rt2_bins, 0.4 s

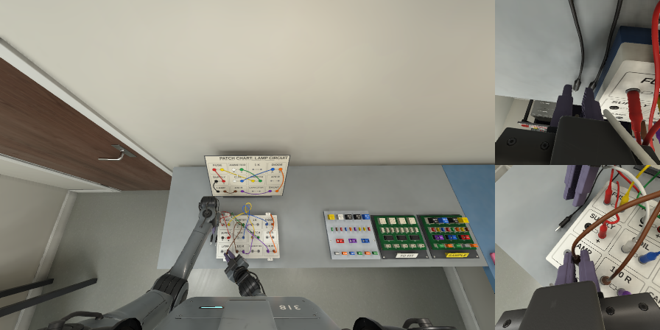R 100 97 91, 49 50 -72, 71 -70 -1, 10. L 211 196 50, -57 7 -82, -12 -99 0, 17. Base. Head 0 69. Camera 216 0 1016, 36 0 -93, 0 -100 0

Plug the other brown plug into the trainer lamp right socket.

0 128 128 128 128 128 128 255 128 128 128 128 128 128 208 128 128 128 128 128
